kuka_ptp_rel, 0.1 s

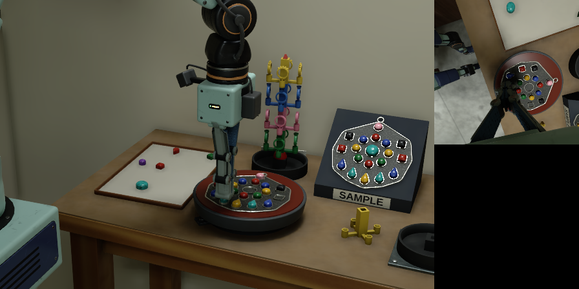R joints 0 37 -33 112 30 40 43, 437 -198 70, 0 0 -100, 100 -7 0, 0. Torso joints 411. Base. Camera -563 -524 575, 88 30 -38, 33 -94 2

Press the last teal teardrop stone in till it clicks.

PTP_REL {A1 -1.07, A2 -1.52, A3 -1.03, A4 0.50, A5 -0.93, A6 0.77, A7 1.03}
GRIP(0.4)
